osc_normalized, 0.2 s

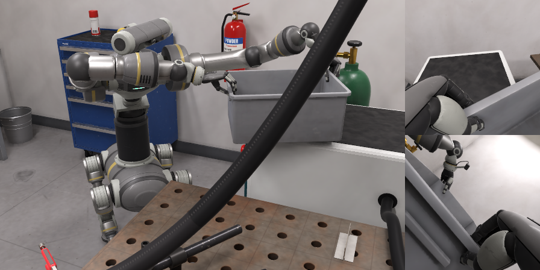R 644 251 328, 31 54 -78, 19 77 61, 0, tips 14 31 104, 18 43 104, 6 43 104, -10 44 103, -23 50 91. L 639 658 323, 41 -33 -85, -42 -90 15, 0, tips 12 -31 104, 18 -42 105, 2 -41 103, -13 -40 103, -23 -39 92. Camera 1886 -310 784, -86 31 -41, 35 94 -2

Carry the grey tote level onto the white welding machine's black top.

[-0.113, 0.237, -0.002, -0.006, 0.005, 0.048, 1.00, 0.000, 0.000, 0.000, 0.000, 0.000, 0.000, 0.000, 0.000, 0.000, 0.000, 0.000, 0.000, 0.000, 0.000, 0.000, -0.171, 0.232, 0.002, -0.008, -0.004, 0.040, 1.00, 0.000, 0.000, 0.000, 0.000, 0.000, 0.000, -0.005, 0.006, -0.002, 0.000, 0.000, 0.000, -0.012, -0.006, 0.005]
